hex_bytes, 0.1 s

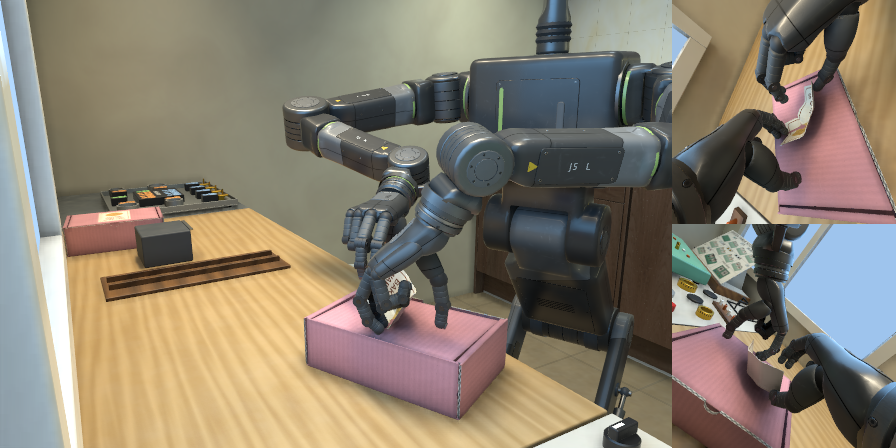R 50 259 727, -22 87 -44, -39 -49 -78, 42, tips 15 17 125, 24 74 125, 6 74 125, -10 40 66, -21 39 60. L 86 289 635, 15 99 -5, 95 -16 -28, 63, tips 15 -8 124, 24 -85 125, 6 -87 125, -10 -40 66, -21 -39 60. Base. Camera 1223, -1 24 97, 100 3 0

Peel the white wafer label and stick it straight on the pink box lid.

7E37FF8517FA80D7F492F8008008008008008008008008008008008008008008007FC8017FC80080080051F800800800800800800800800800800800800800800800800800800
